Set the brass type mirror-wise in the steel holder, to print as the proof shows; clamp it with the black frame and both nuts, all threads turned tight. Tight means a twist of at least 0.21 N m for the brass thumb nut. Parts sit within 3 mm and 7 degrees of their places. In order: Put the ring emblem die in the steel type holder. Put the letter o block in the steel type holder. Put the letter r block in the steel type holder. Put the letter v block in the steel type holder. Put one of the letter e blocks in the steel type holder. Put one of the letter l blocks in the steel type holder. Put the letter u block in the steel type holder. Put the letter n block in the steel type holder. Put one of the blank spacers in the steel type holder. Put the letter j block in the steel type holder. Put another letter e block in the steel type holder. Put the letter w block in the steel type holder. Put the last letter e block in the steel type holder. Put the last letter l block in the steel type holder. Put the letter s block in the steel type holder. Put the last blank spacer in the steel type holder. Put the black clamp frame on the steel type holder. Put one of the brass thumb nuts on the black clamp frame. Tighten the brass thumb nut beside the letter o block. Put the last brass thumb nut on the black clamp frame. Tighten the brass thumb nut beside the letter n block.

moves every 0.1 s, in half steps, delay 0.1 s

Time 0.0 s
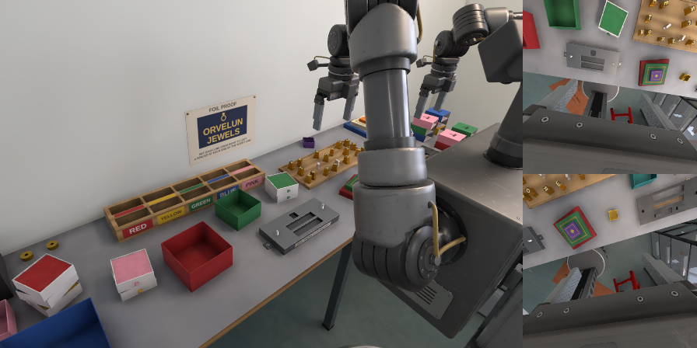C534 R641603497500600500580500560110e697526468 L552596454500600500580500560110e543513384

hold
R500496500 L500496500
R500488500e500488500 L500488500e500488500
R500476500e500474500 L500476500e500474500
R499462499e501462501 L499462499e499460501
R500452497e500454500 L500452497e500454500
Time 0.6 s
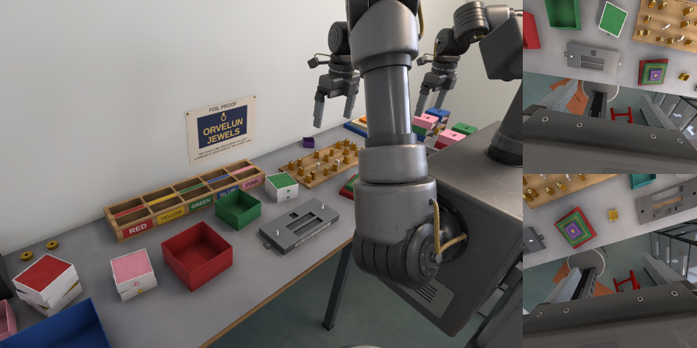C534 R641600497500600500580500560110e697522468 L552593454500600500580500560110e543509384

R499442499e499448496 L499442499e503450497
R500442500e497448494 L500442500e503450497
R500446500e499450496 L500448500e501452499
R500452500e500454500 L501454499e500454500
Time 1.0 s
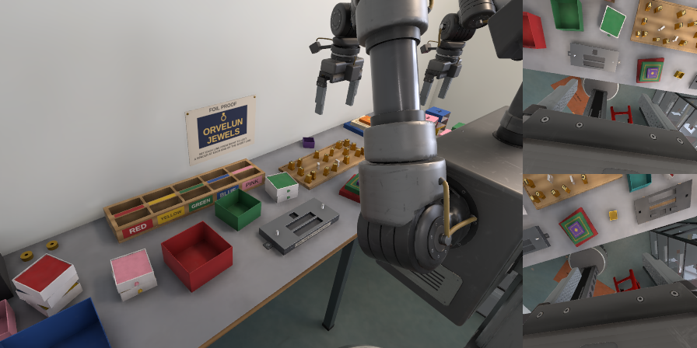C534 R640589497500600500580500560110e696512467 L552582454500600500580500560110e543499384

R500454500e500454500 L500454500e500454500
R500456500e501454501 L500454500e500454500
R500454500e500454500 L500454500e500454500
R500454500e500454500 L500454500e500454500
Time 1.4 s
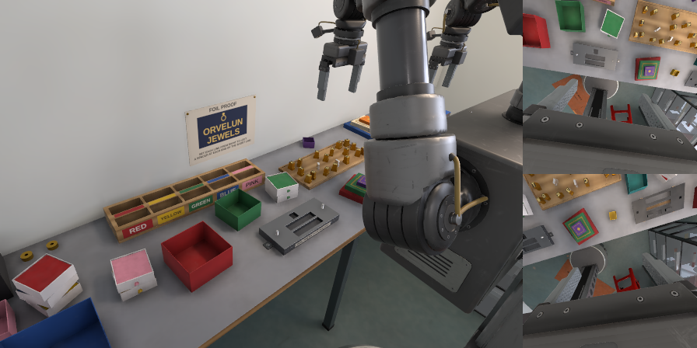C534 R641581497500600500580500560110e696503467 L552574454500600500580500560110e544490384

R499452499e500454500 L500454500e500454500
R499456499e501454501 L500456500e499454501
R500454500e500454500 L499454499e500452500
R500454500e500452500 L499452499e500452500
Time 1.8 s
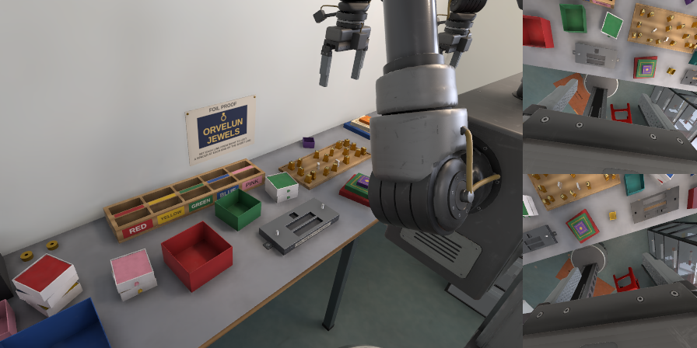C534 R640573497500600500580500560110e696496467 L552566454500600500580500560110e544483384

R500452500e500454500 L500452500e500452500
R499452499e500452500 L500452500e500452500
R500454500e500454500 L500454500e500454500
R500460500e501456501 L499460499e499456501
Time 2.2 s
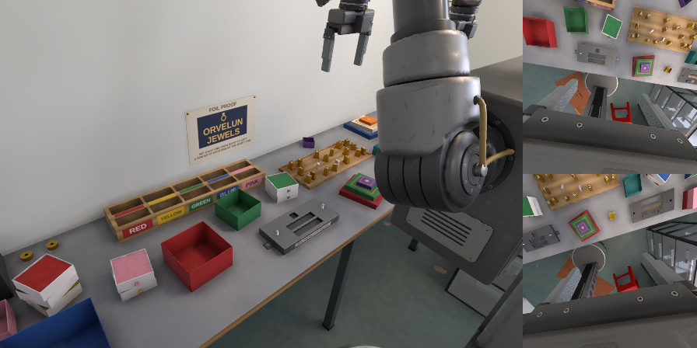C534 R640562497500600500580500560110e696485467 L552555454500600500580500560110e544472384

R500468500e503464506 L500470500e496460504
Re503478506 L500484500e496474504
R500494500 L500494500
hold
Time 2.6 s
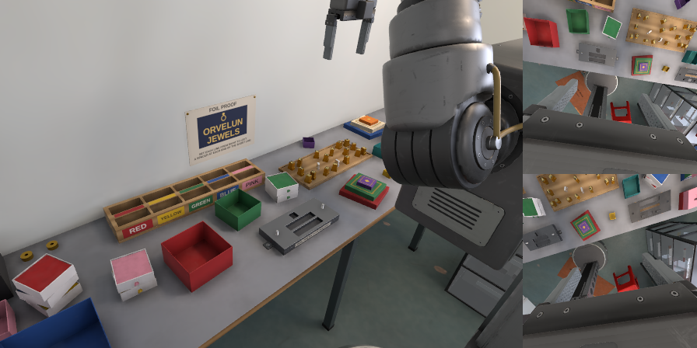C534 R640557497500600500580500560110e697480468 L552550454500600500580500560110e543467384

hold
hold
hold
B500500494
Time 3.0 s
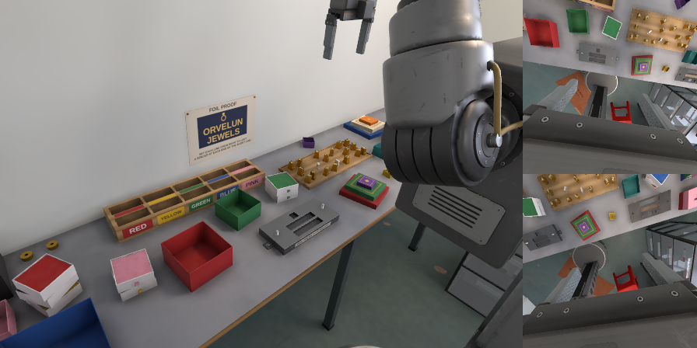C534 R641557497500600500580500560110e697480468 L552551454500600500580500560110e543467384

B500500480
R501500499 B500500462
L506500500 B500500447
R508500500 L510498501 B500500438
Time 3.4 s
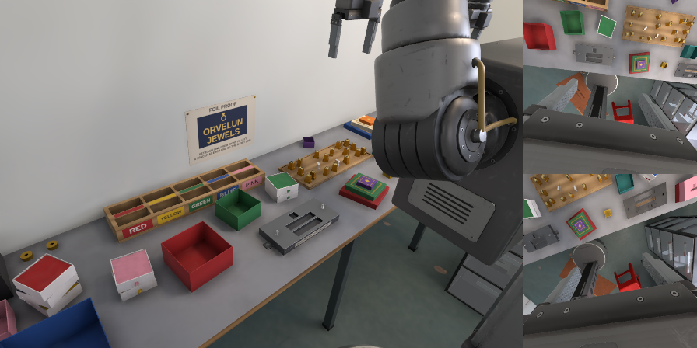C534 R653557494500600500585500552110e707480460 L561551460500600500585500552110e546467391

B500500438
B500500445
L496500499 B500500459
B500500478
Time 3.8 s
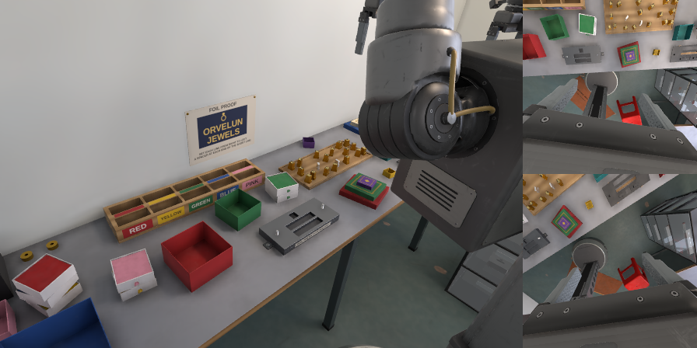C534 R676558487500600500593500538110e722480444 L580550468500600500593500538110e552467402

R492498500 L490500499 B502500498
R492498500 B506500518
B513500536
R493500504 L493502504 B519501550
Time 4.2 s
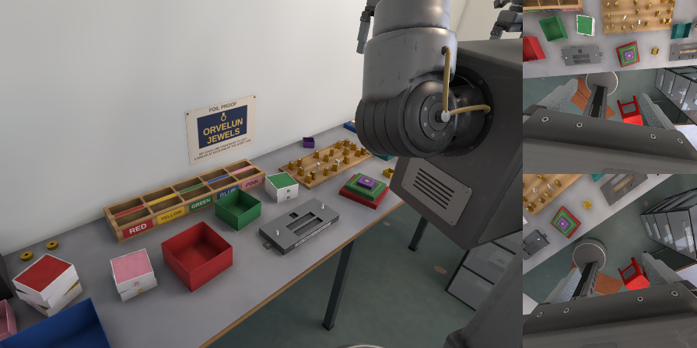C534 R670557490500600500591500541110e717480450 L574550468500600500591500541110e549467402

R492502509 B523501562
L490502504 B526502570
R493500501 B527502572
B527502569
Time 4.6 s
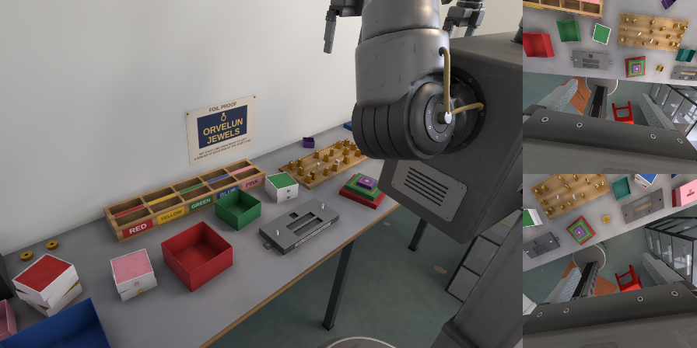C534 R637558509500600500582500558110e693480478 L548551468500600500582500558110e537467397

B524501562
L504498496 B520501552
R506498497 B514501538
B508500521
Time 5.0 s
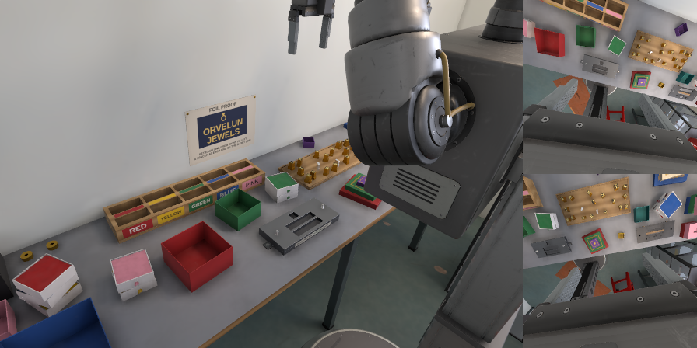C534 R612558517500600500572500569110e674480493 L529551464500600500572500569110e530467393

R508498497 L508498497
R510498496 L510498498
hold
hold
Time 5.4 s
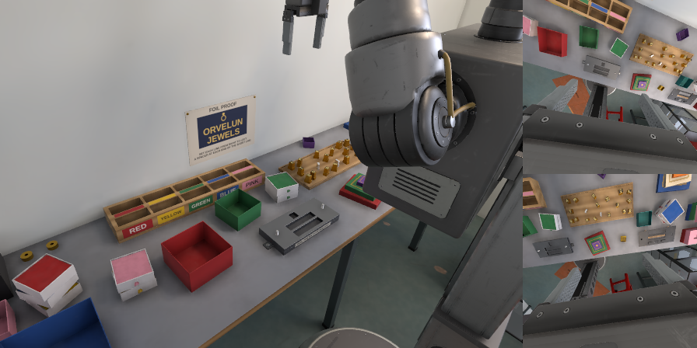C534 R609557518500600500571500571110e668480497 L528550463500600500571500571110e528467392

hold
hold
hold
hold
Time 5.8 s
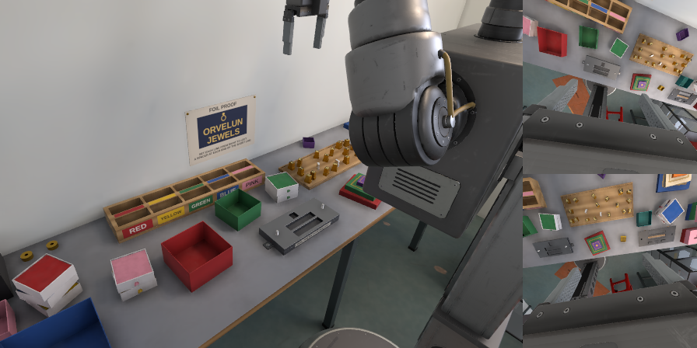C534 R609557518500600500571500570110e669480497 L527551463500600500571500571110e528467392

hold
L501498499
hold
hold
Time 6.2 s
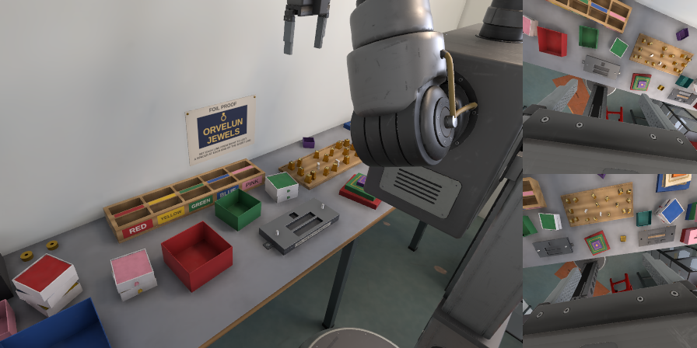C534 R609557518500600500571500570110e669480497 L528550463500600500571500571110e528467392

R503500503
R509498508500500503500 L500500500
R517498514500502506500
R524498521500502508500e535514495
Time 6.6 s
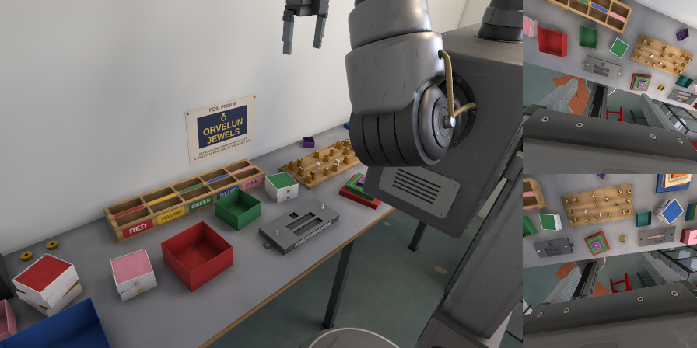C534 R610557519499600500571501570110e671481497 L528550463500600500571500571110e528467392

R533500527500502511500e544516493
R538502532499500513500e551522491
R546506536499500516500e558530492
R551512539497500517500e565540494
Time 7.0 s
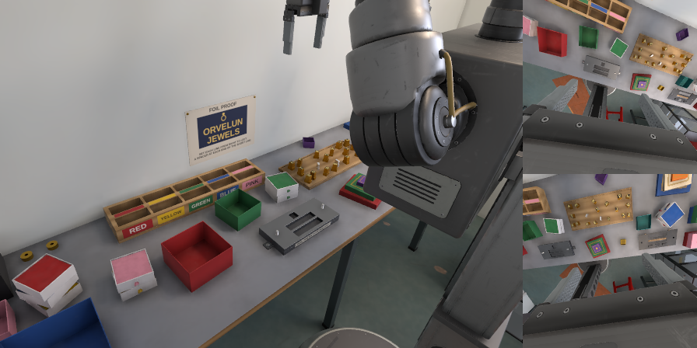C534 R616557524491600499571507570110e677483496 L528551463500600500571500571110e528467392

R556518541499500518500e566546495
R560528542497498520500e571558497
R560538542499496521500e571566497
R558550541499492524500e568576499
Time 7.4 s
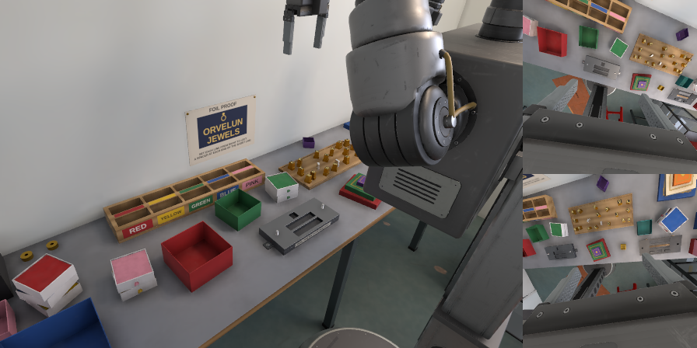C534 R627561532478598497569517570110e690492495 L528550463500600500571500571110e528467392

R551562536499490524500e562584502
R544576532497486525500
R533588529497484523500
R519598524497480523500e531608522 L500500500
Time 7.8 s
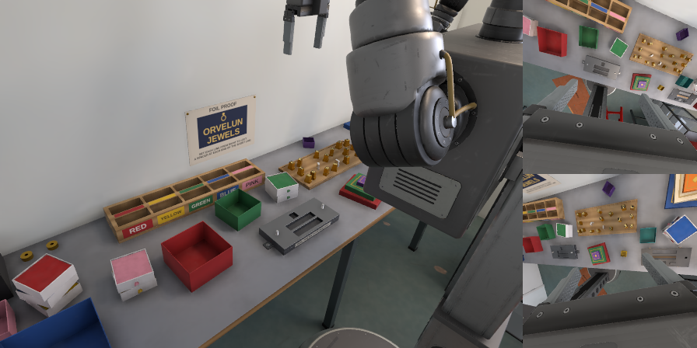C534 R637576540460592492558531575110e705514496 L528550463500600500571500571110e528467392

R503606520500476523500e519610527
R485612513500470523500e507614532
R468614507503466520500e486606540
R451612502504462518500e474602547
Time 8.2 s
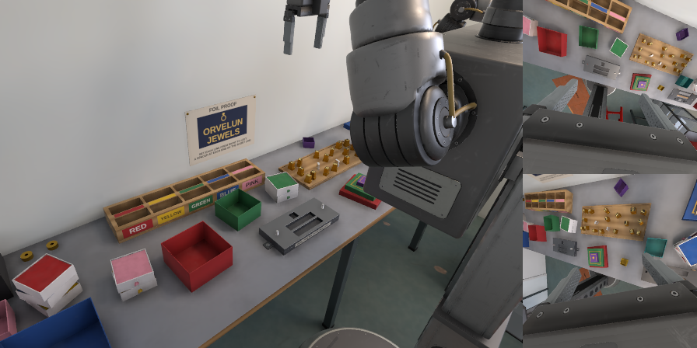C534 R636595543450585485540539583110e707530500 L528550463500600500571500571110e528467392

R435610498509456517500
R424602495510452515500e444584551
R416596491513450513500e431572556
R412582492516448510500e420554556
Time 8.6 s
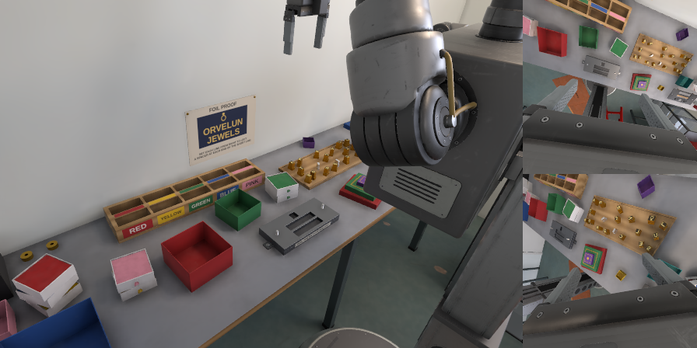C534 R622618542447580472505536593110e696552512 L528550463500600500571500571110e528467392

R412572492520444505500e409538559
R415560498521442504500e401524552
R421546504525442503500e400506553
R429536509528442500500e401490546
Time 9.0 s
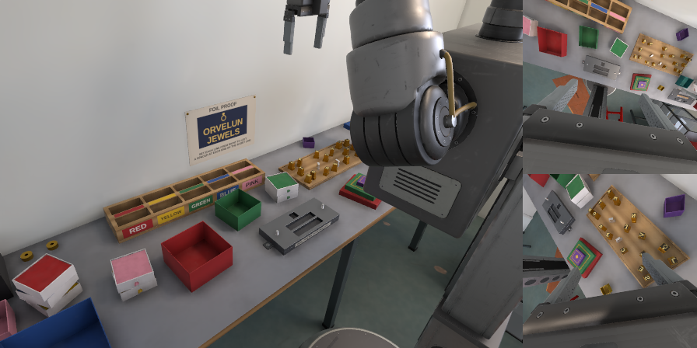C534 R607629541455582464472525593110e682557520 L528550463500600500571500571110e528467392

R439524516531442497500e404478538
R451512524531446494500e407468535
R461502534531448491500e410460526
R471494544532452490500e418452521
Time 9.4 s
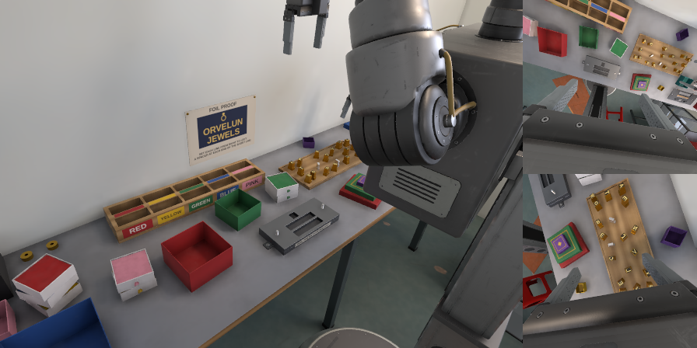C534 R595633546472590468436507577110e659552529 L528551463500600500571500571110e528467392

R482488550531456488500e428452513
R491480555530460487500e436452510
R498476557530464487500e443452503
R502470555528468486500e456454502
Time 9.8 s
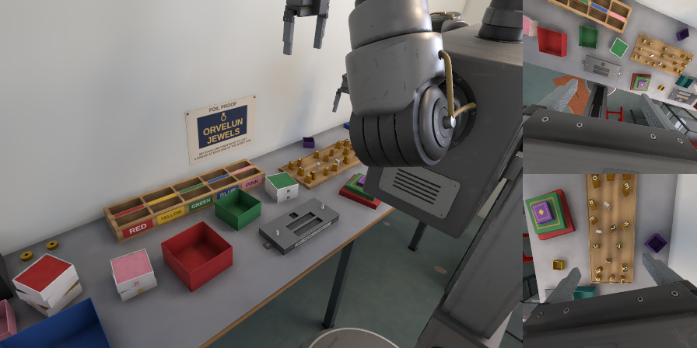C534 R592630556486597481417499556110e646542531 L528551463500600500571500571110e528467392

R506470554525474486500e462456499
R508470549521478487500e466462497
R507472544518482490500e475470497
R507476535515486490500e480476497
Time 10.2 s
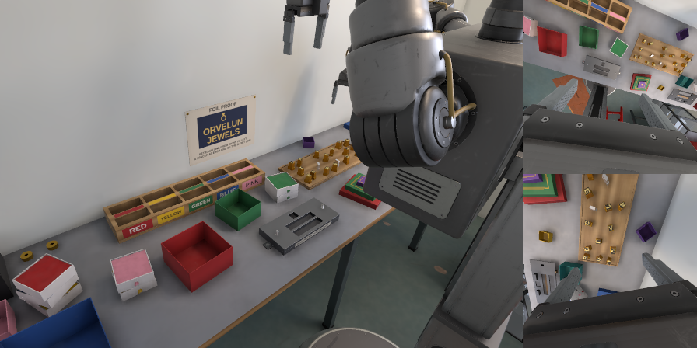C534 R593625565496600493410499543110e640536531 L528551463500600500571500571110e528467392

R506482525513490493500e486480497
R504488516507494496500
R503494506
hold
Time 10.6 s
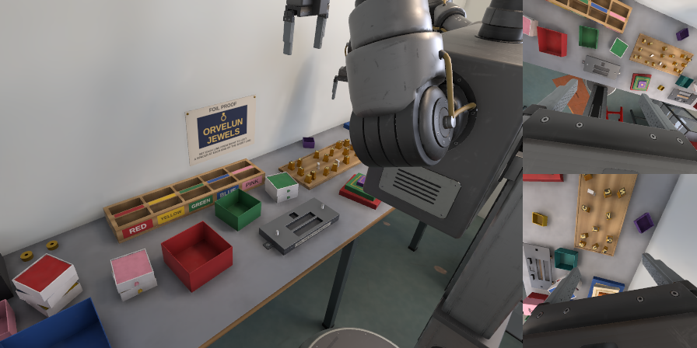C534 R594622570500600500407500538110e637532530 L528551463500600500571500571110e528467392

hold
hold
R499506499500506500460 L494500494500498500500
R499516499500516500460 L486500486500494500500
R500540500500532500460 L466500464500482500500
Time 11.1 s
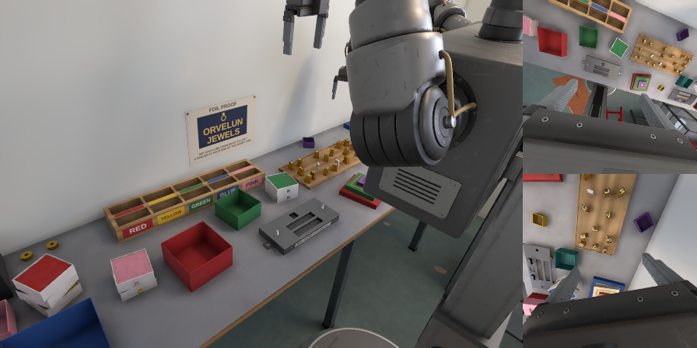C534 R594623570500600500409500542097e637533530 L527551462500600500570500572110e528467391

R500566500500544500460 L444500443500472500500
R499598499500544500460 L422500420500460500500e432486433
R497616497501534499460 L407500406500454500500e402496423
R497628497501518499468 L400500396500450500500e380512416
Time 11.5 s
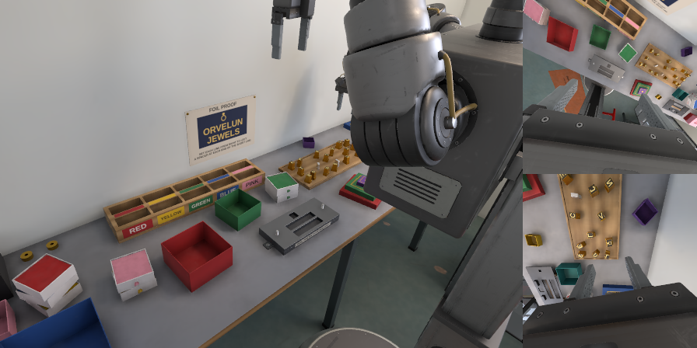C534 R594637570500600500422500562047e636540531 L516551451500600500555500584110e521464384

R497626500 L399500395500450500500e383522413
R500612500 L399500395500450500500e395530410
R500590500501500501500 L400498396497450500500e406536410
R503558500 L400498393497448500500e424532409
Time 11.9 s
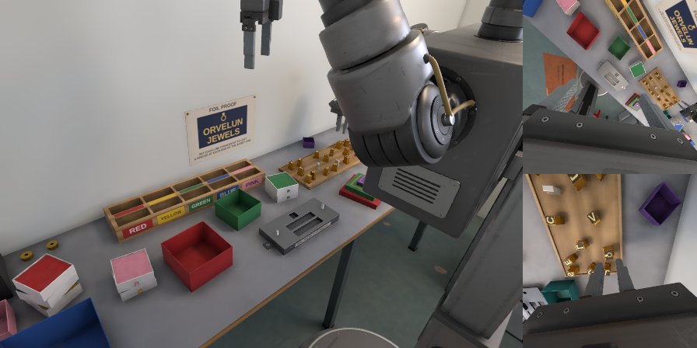C534 R594662570501600500425501566022e628559530 L495551428500600501520499598110e494470362

R503532500 L400498393499448501500e445524407
R500510500 L399500395499448501500e462518407
L397500393499448501500e472520411
L399500395500448500500e479520418
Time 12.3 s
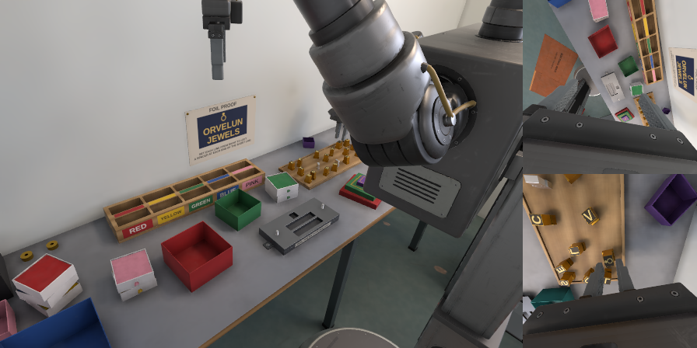C534 R594666570500600500425500566022e627562530 L475551408500600500486500599110e485474344

L402498398500450500500
L413498412499456501500
L426498424499462501500
L450498451499474501500
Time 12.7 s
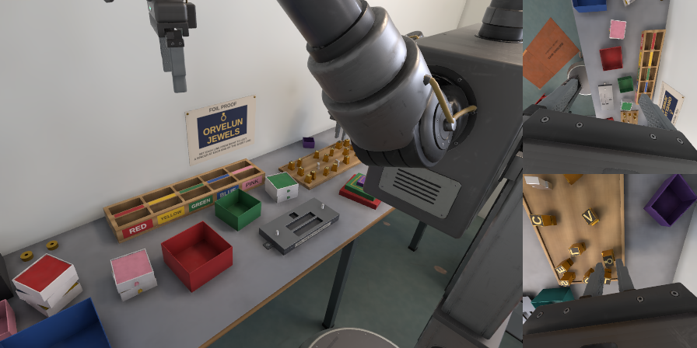C534 R594666569500600500425500566022e627562530 L460551392500600501460500591110e483478333

L473498473499486501500
hold
hold
hold
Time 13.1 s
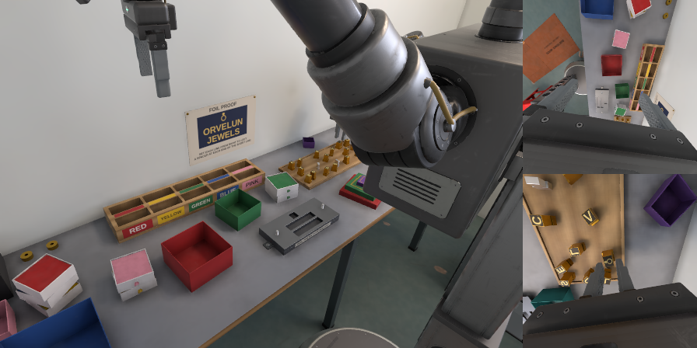C534 R594666570500600500425500566022e627562530 L455551387500600500451500587110e482479329

L500500500500500500500
L499500499
R500500497
R501502496
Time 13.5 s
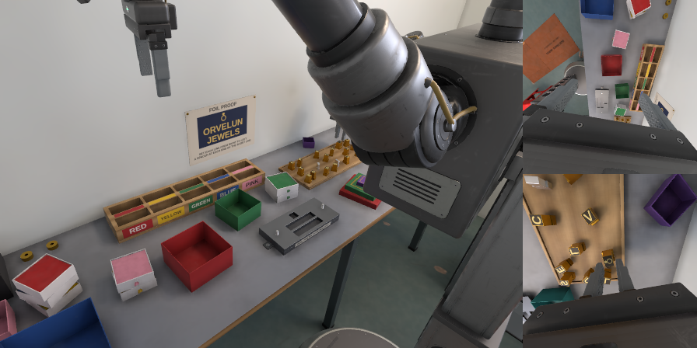C534 R594666569500600500425500566022e627562530 L455551387500600500451500587110e482479329

R501508496
R503520497500502500500
R501530499
R501536499
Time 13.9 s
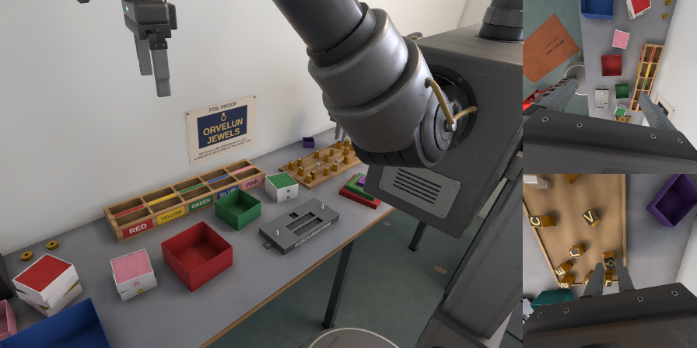C534 R594668569500600500426500567022e628562529 L455550387500600500451500587110e482479329

R500528500
hold
R500504500500500500478
hold
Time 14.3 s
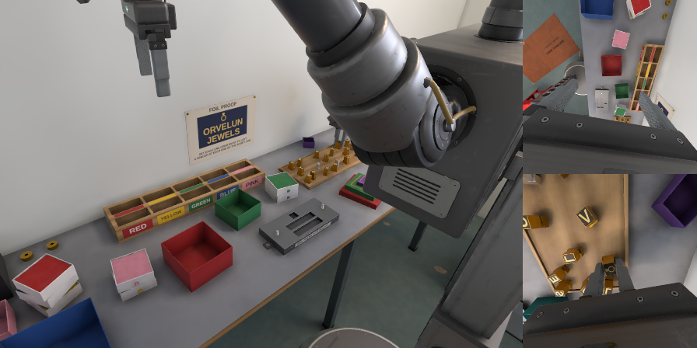C534 R594673569500600500426500567022e625567528 L455551387500600500451500587110e482479329

hold
hold
hold
hold
R500490500
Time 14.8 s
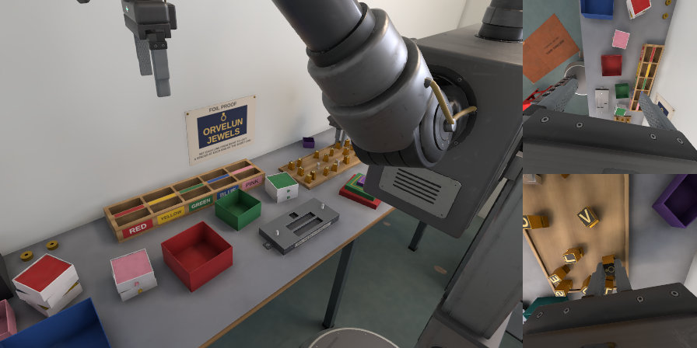C534 R595673569500600500426500567017e625567528 L455551387500600500451500587110e482479329

R500474500
R497452497500496500500
R493432487500490500500
R483436463500474500500
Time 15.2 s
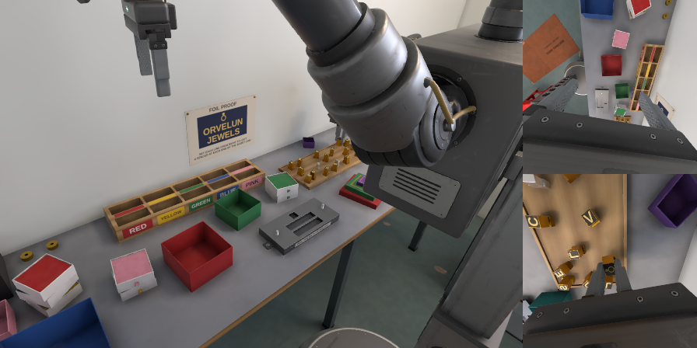C534 R594667569500600500425500566017e627564529 L455551387500600500451500587110e482479329

R467460428499452499500
R450486397500430497500e493466504
R438498375501412496500
R432500363501406496500
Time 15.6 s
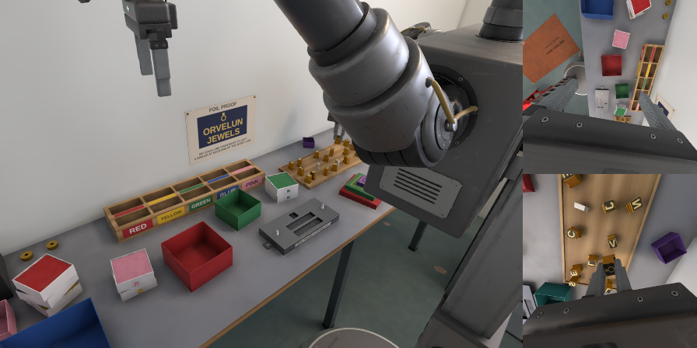C534 R586660551502600502404501529017e629553531 L455550387500600500451500587110e482479329

R429500358501402496500e449500495
R429498358503400497500
R429498361504402499500
R428498359504400499500
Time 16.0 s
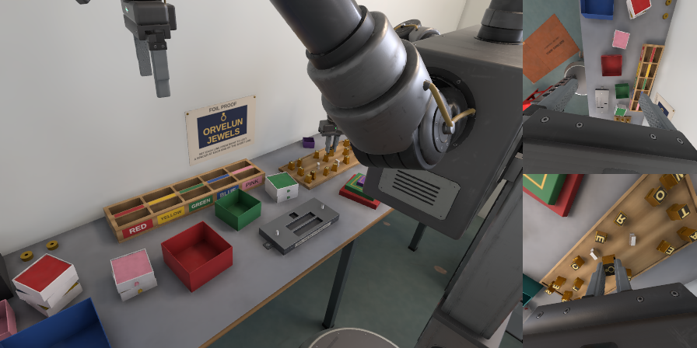C534 R574660527502600505404503471017e622553530 L455551387500600500451500587110e482480330

R428500359504402499500
R427500358504402499500
R428498359504402501500e384502447
R427498358504400501500e381500439
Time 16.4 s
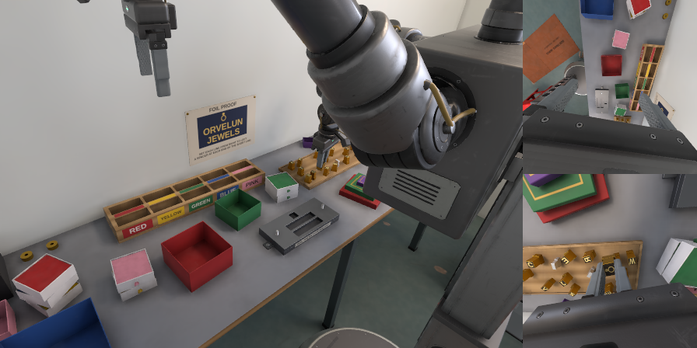C534 R558660497498600509449506414017e597553522 L455551387500600500451500587110e482479330

R428498359503400503500e383502427
R428502356503402503500e388508420
R427498358503402503500e393504412
R428498359501404504500e404504412
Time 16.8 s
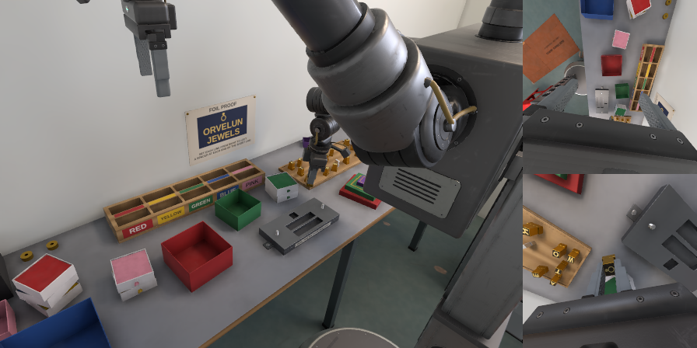C534 R546660473492599508504508400017e580554511 L455551387500600500451500587110e482479329

R432498366501410504500e417504413
R447506389501424504500e436510423
R463516421500446503500e457512444
R480526458500470503500
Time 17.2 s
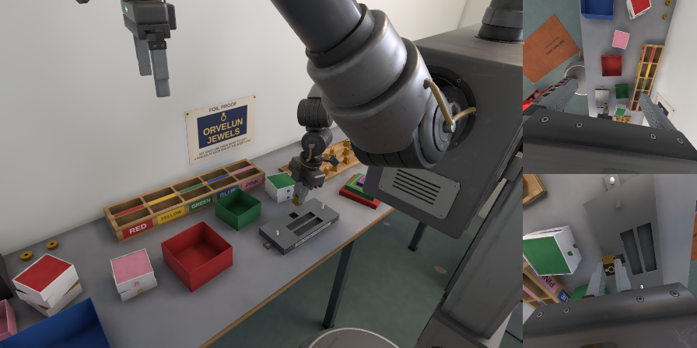C534 R534662447486599503560510420017e562556491 L455551386500600500451500587110e482479330

R491530483499488501500
R499524499
R500514503
hold
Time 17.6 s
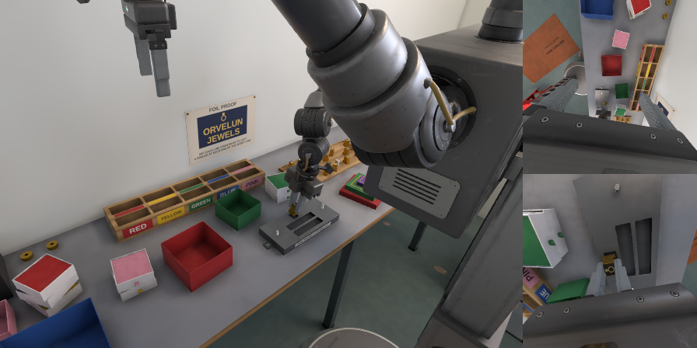C534 R533666445485599501564510424017e561559489 L455551387500600500451500587110e482479330

hold
hold
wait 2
R501502499
R503504497e506518503
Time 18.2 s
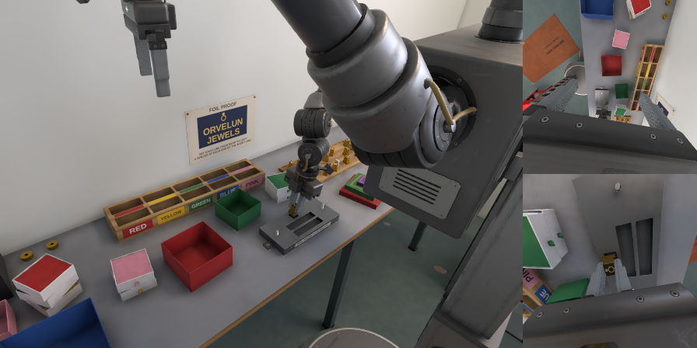C534 R533667445485599501564510424017e561559489 L455551387500600500451500587110e482479329

R501506496e509524506
R501504499e510524507
R503504500
R506506500
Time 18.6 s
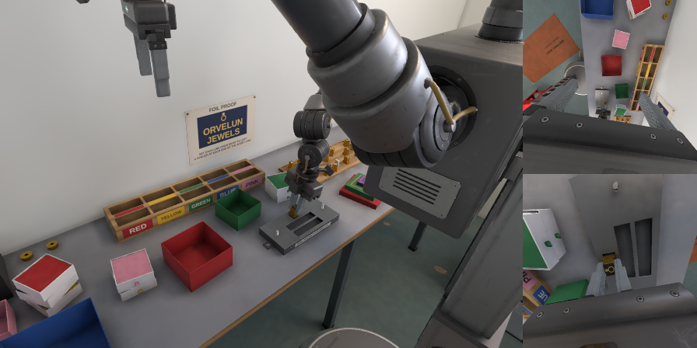C534 R533668445486599501564510424017e562564491 L455551387500600500451500587110e482479329

R501510501498498490500
R497514500498498479500
R496516499498500476500
R497514500500500483500e491518480
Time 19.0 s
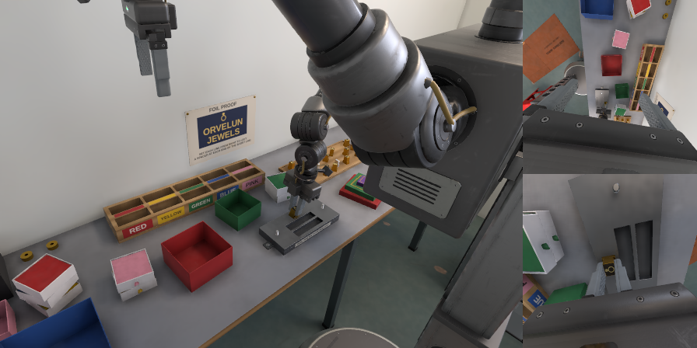C534 R533670445492600500565506424017e561564489 L455550387500600500451500587110e482479329

R500508500500500492500
hold
hold
hold
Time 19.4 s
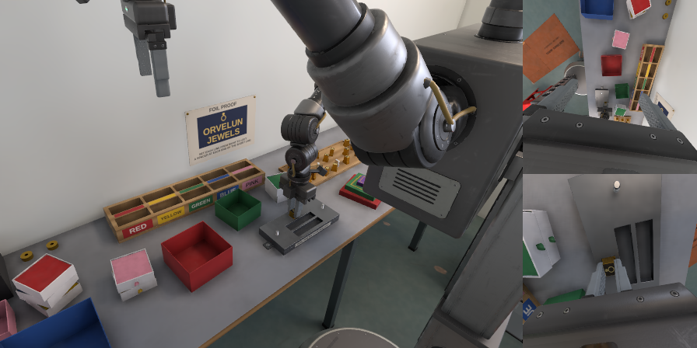C534 R533671445500600500565500424017e560567486 L455551387500600500451500587110e482479329

hold
R500502500500500500510
R500502500500500500505
hold
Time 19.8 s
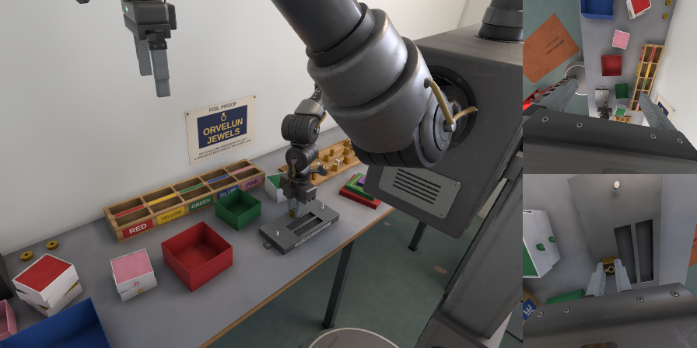C534 R533671445500600500565500424017e560567486 L455551387500600500451500587110e482479329

hold
hold
hold
R500490500
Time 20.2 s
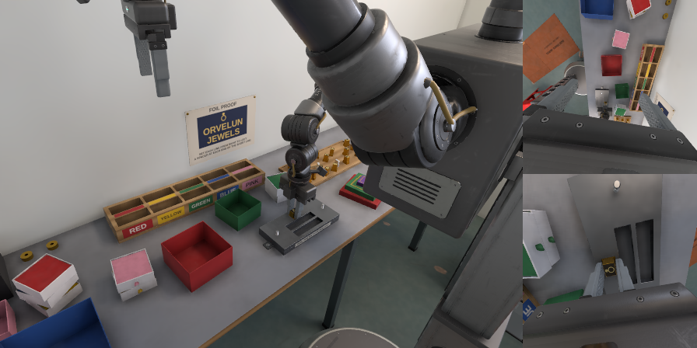C534 R533672445500600500565500424022e560567486 L455551387500600500451500587110e482479329

R501472501
R506450514
R513432532500496500500
R527438566500492500500
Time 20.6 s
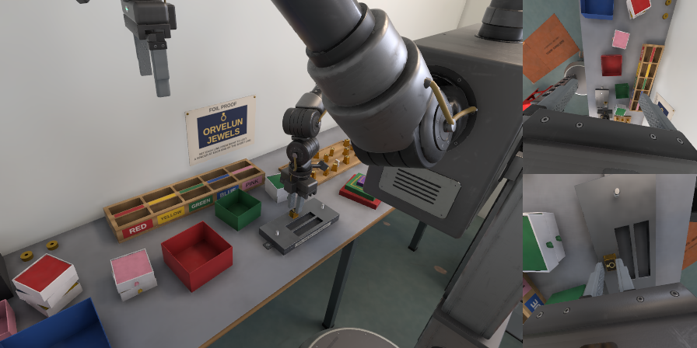C534 R533665446500600500565501424022e561563488 L455551386500600500451500587110e482479329

R540462601499488499500
R552488630499486499500
R558498644499484499500
R561500649500482500500
